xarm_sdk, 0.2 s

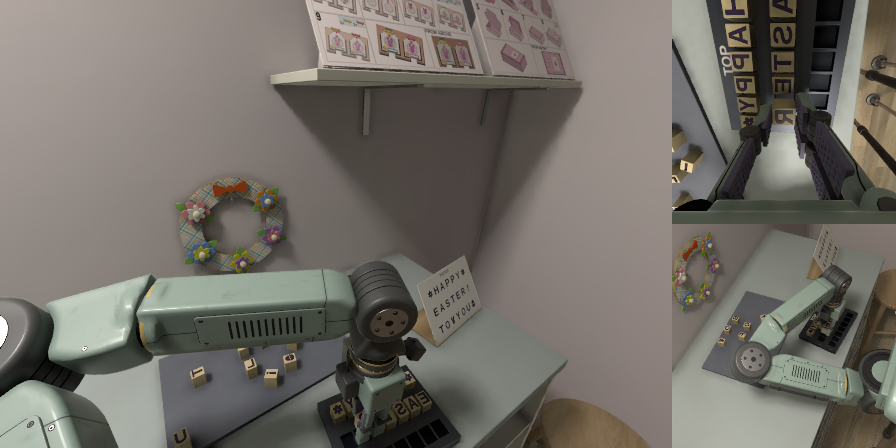R 450 -232 70, 7 -1 -100, -99 13 -7, 23. Base. Camera 235 -48 532, 78 -48 -41, -52 -85 0
arm.set_servo_cartesian([449.7, -232.3, 69.9, -175.9, -0.1, -97.4])
arm.set_gripper_position(165)
base.move(0.0, 0.0, 0.0)

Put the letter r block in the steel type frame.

arm.set_servo_cartesian([450.3, -232.6, 58.0, -175.8, -0.2, -97.4])
arm.set_gripper_position(0)
